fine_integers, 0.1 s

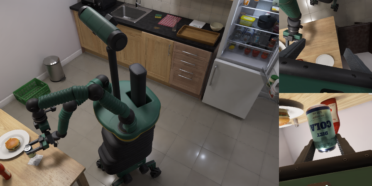R 726 -132 156, 98 -8 -16, 8 100 -1, 58. L 526 87 473, 0 0 -100, 0 100 0, 110. Base. Camera 424 970 1513, -36 -61 -70, -86 52 -1
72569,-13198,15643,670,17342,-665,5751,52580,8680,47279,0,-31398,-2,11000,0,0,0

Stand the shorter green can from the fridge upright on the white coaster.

72730,-12932,11945,570,17348,-584,4803,52528,8645,47293,0,-31394,-12,11000,-4,-15,2
